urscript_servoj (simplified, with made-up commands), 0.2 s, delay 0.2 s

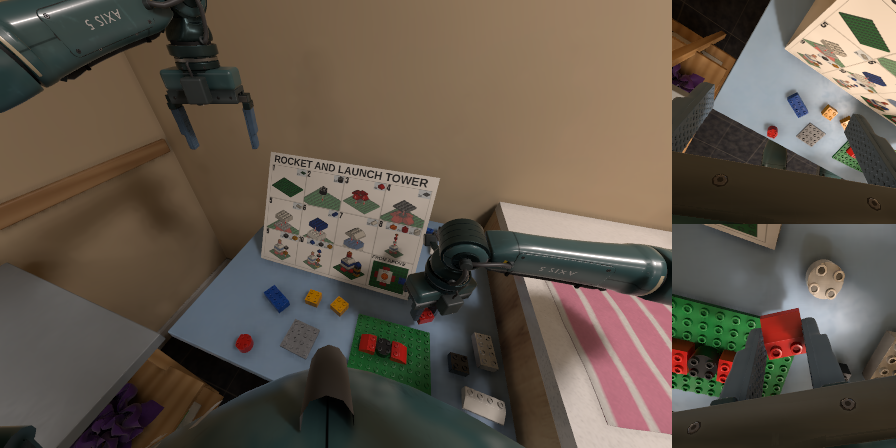R joints 71 56 -87 129 -107 86 62, 338 -194 863, 1 1 -100, 19 -98 0, 30. L joints 113 28 -93 61 -76 106 -145, 559 208 1141, 0 1 -100, 0 -100 -1, 110. Torso joints 379. Base. Head -2 42. Camera 113 -2 1314, 75 -2 -66, -3 -100 0
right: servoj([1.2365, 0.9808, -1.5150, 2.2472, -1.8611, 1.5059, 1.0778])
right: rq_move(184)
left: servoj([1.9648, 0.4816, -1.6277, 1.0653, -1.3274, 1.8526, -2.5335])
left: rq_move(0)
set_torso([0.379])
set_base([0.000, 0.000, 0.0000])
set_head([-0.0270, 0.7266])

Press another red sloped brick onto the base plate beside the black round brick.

right: servoj([1.1677, 0.7341, -1.5040, 2.2201, -1.9337, 1.5791, 1.7193])
right: rq_move(208)
